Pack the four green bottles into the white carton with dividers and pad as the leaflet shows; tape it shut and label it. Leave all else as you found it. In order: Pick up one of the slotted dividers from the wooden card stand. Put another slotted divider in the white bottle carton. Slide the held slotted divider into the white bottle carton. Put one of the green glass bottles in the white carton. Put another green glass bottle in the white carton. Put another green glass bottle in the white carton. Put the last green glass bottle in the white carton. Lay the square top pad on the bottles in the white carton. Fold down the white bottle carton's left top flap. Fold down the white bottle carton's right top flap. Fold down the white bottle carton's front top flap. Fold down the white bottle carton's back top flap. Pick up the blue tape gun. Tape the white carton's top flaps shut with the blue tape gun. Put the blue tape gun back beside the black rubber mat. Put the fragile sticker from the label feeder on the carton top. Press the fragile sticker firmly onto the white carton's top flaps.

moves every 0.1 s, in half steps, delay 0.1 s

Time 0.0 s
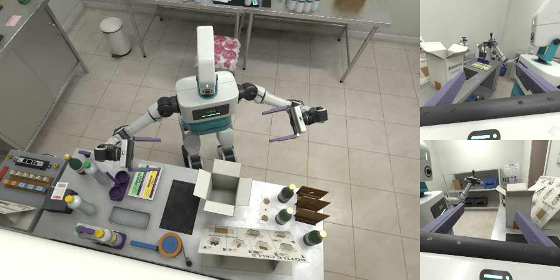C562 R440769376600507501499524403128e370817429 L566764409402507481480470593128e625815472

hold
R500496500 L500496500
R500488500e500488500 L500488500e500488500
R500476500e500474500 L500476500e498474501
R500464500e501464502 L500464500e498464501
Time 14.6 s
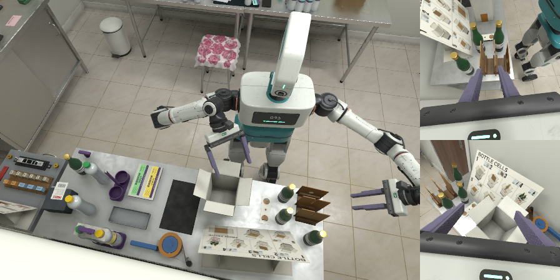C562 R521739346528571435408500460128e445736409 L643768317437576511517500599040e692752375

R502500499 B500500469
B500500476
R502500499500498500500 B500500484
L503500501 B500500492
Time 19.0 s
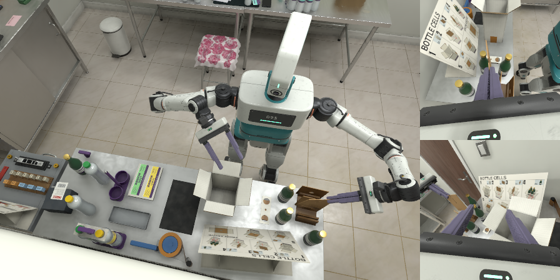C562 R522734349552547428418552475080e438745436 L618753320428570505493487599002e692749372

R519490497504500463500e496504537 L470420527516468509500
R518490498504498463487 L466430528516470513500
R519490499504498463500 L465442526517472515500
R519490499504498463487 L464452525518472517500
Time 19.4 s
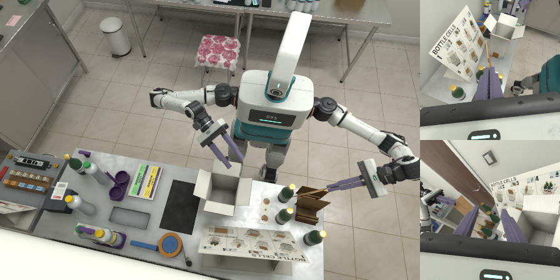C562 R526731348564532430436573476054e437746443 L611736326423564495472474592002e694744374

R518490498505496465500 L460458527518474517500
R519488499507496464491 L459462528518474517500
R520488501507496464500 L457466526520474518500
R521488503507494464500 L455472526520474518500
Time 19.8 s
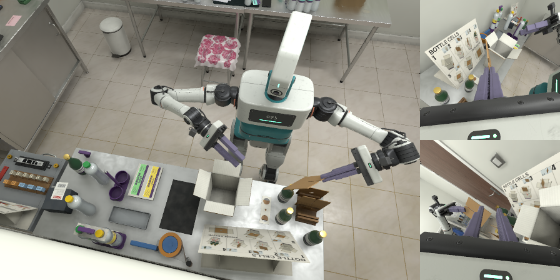C562 R531729348572516433460589479032e437747446 L602726332418555486457457580002e696743377

R522488507508490466500 L456474525518474517500
R523490509509488467500 L460476522518474517500
R523488509509488467500 L463478520518474517500
R524488510509488467500 L469482518518474517500
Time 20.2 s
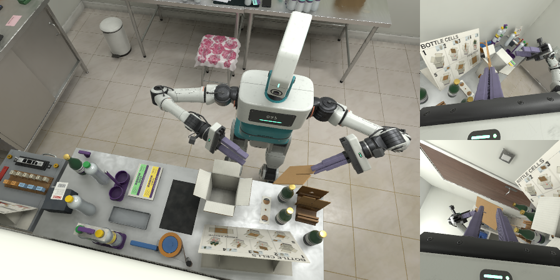C562 R536726350579500439487598484032e437749446 L592721338415547477449440562002e697741378

R524488510509488467500 L472482516521476520500
R524486510509486467500 L473480513520478523500
R524486510509486467500 L476482511520480523500e511492517
R520488508510488469500 L482484510520480523500e512494518
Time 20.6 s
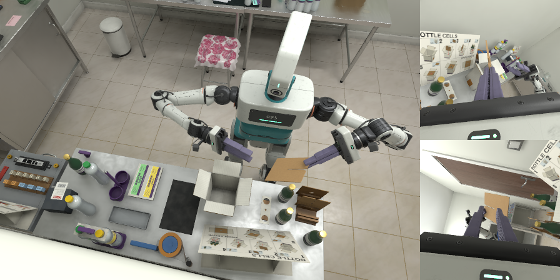C562 R541724352583484447514599491032e438758441 L586717341414539467450425543002e698740381

R512492507507492481500 L487486506518480524500
R504496502501498494500 L489488502518482524500
L493490500521482524500
R501500502 L496490501521482524500
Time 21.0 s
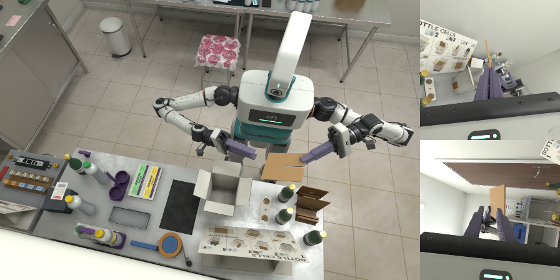C562 R543722353583476449525597495032e439762439 L583714342413528459460411523002e700740384

L496488501518480524500
L496490501517482522500
L497494499512490514500
hold
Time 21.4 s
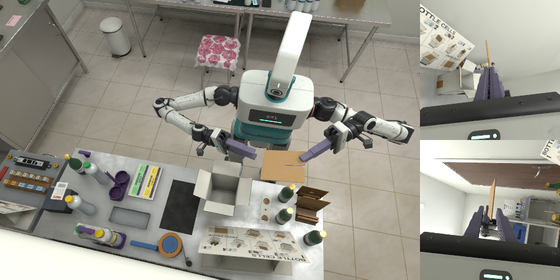C562 R543722353583476449525597495032e439762439 L582712342415520451474404506002e701739386

hold
hold
R517496489
R534490479
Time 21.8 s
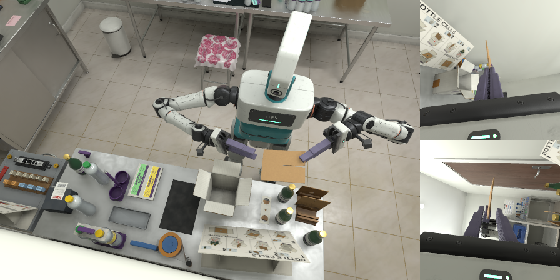C562 R545722352583476449525597495032e439762437 L582711342415520451475403505002e701739386

R539488476
R536490478
R521494488 L498500501
R507500496
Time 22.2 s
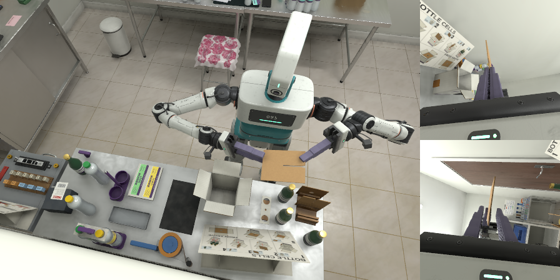C562 R552720348583476450525597495032e440757427 L582711342415520451475403505002e701739386

hold
R498500501500500500468
hold
R500500500
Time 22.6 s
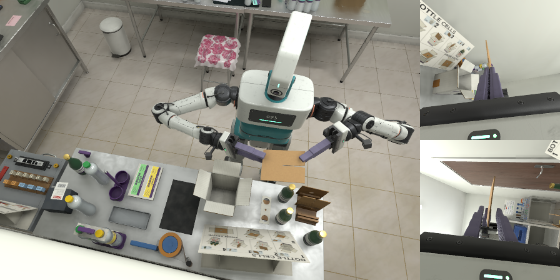C562 R552720348583476450525597495032e440757427 L582711342415520451475403505002e701739386

hold
hold
hold
L500500500500500500530
hold
